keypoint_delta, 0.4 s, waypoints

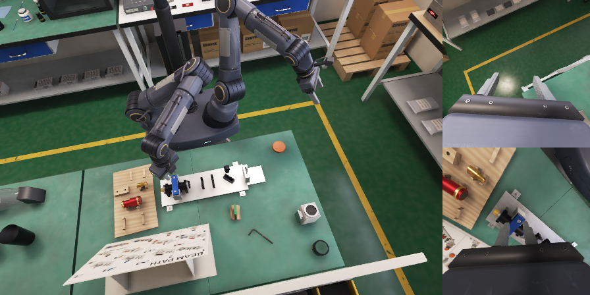R -267 928 411, -1 100 -2, 57 2 82, 28. L 344 794 692, 53 84 -11, -33 8 -94, 74. Base. Camera 1049, -5 87 49, 100 6 0

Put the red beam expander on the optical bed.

R488488498508494461464502516 L500500500500500499500500499 B500500500
